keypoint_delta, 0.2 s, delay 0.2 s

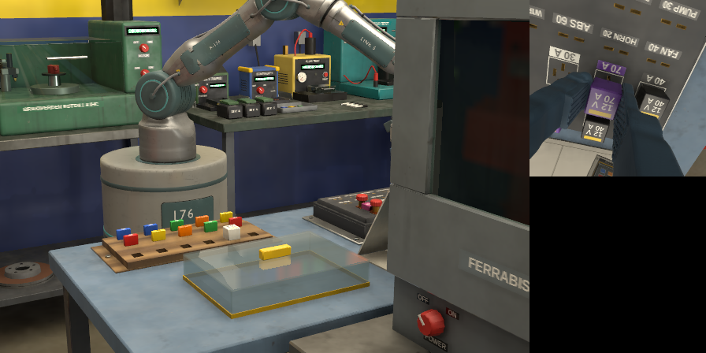R 346 420 1638, -1 100 0, 88 1 48, 27. Base. Camera 499, 0 24 97, 100 0 0

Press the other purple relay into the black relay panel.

R500509499524501514478501488 B500500500
